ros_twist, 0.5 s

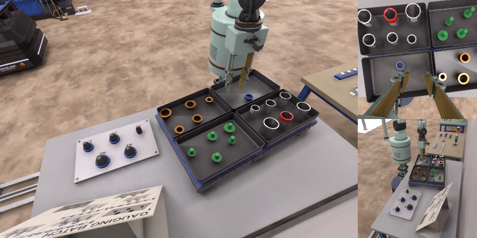R -243 -418 170, -2 -5 -100, -99 11 2, 51. Base. Camera -647 -920 666, 16 62 -77, 94 -32 -7

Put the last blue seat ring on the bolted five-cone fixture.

twist: {linear: {x: 0.066, y: -0.023, z: -0.004}, angular: {x: 0.01, y: -0.02, z: 0.08}}
gripper: {position: 0.051}
cmd_vel: {linear: {x: 0.000, y: 0.000}, angular: {z: 0.000}}
